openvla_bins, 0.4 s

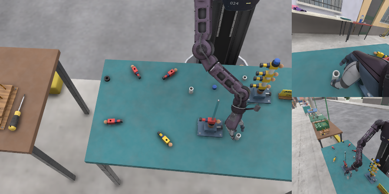R 430 174 1380, 39 71 59, -75 61 -24, 31, tips 13 9 104, 12 69 106, 6 37 62, -8 34 55, -18 33 50. Base. Camera 1394, -8 -45 -89

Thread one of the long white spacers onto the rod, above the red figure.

131 135 142 128 128 128 34 128 129 127 129 124 127 128 128 128 128 128 128 128 128 128 128 128 128
